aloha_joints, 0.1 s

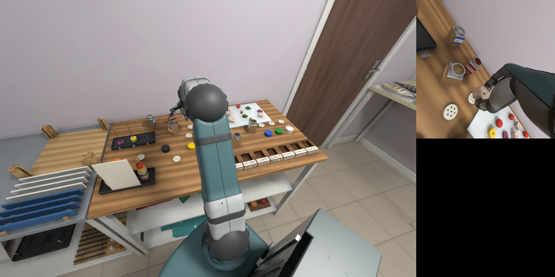R joints 26 29 89 24 -13, 639 -277 981, -4 -13 -99, 96 -27 0, 15, tips 16 25 124, 16 66 125, 7 44 63. Torso joints 565. Base. Head -42 44. Camera 1 118 1521, 54 -48 -69, -67 -74 0
[0.457, 0.511, 1.556, 0.420, -0.233, 0.16, 0.016, 0.025, 0.124, 0.016, 0.066, 0.125, 0.007, 0.044, 0.063, 0.565, 0.000, 0.000, 0.000, -0.731, 0.767]

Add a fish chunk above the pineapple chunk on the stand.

[0.371, 0.507, 1.519, 0.460, -0.235, 0.01, 0.016, 0.032, 0.123, 0.016, 0.059, 0.123, 0.007, 0.044, 0.064, 0.565, 0.000, 0.000, 0.000, -0.731, 0.767]
